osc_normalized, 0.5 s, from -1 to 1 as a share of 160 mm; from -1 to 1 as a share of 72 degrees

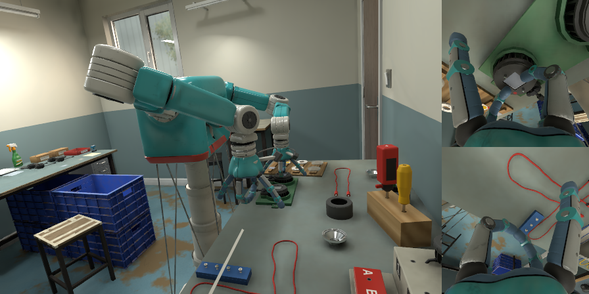R 310 -405 151, -1 -1 -100, -27 -96 1, 0, tips 0 -6 111, 86 0 116, 0 5 110, -86 0 116. L 354 71 50, -4 8 -100, -9 -99 -7, 25, tips 0 19 111, 89 0 115, 0 -19 112, -86 0 116. Base. Camera 462 -1033 453, -31 93 -23, 95 28 -13

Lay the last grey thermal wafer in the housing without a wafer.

[0.000, 0.000, 0.000, 0.000, 0.000, 0.000, 0.99, 0.000, 0.000, 0.000, 0.000, 0.000, 0.000, 0.000, 0.000, 0.000, 0.000, 0.000, 0.000, 0.000, 0.000, 0.000, 0.000, 0.000, 0.000, 0.49, 0.000, 0.006, 0.000, 0.036, 0.000, -0.030, 0.000, -0.011, -0.006, -0.053, 0.000, -0.039, 0.000, 0.000, 0.000]
